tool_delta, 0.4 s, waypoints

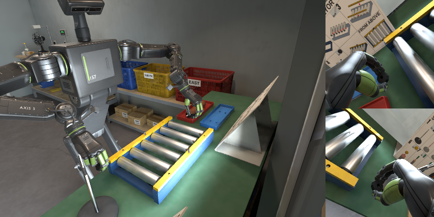R -264 469 533, 0 100 1, 80 0 -60, 23, tips 15 27 124, 24 66 125, 6 65 125, -10 42 57, -22 41 51. L 136 471 897, 1 100 0, -80 1 59, 24, tips 15 -26 124, 24 -65 126, 7 -65 125, -10 -41 57, -22 -40 52. Base. Camera 562, -3 43 90, 100 6 0

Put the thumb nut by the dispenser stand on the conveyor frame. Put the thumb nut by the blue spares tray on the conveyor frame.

R566497455501500486485t501514496i499492498m500494497r500500500l501500500 L553475452499500501485t501485496i499506498m499508497r499499499l500499499 B500500500
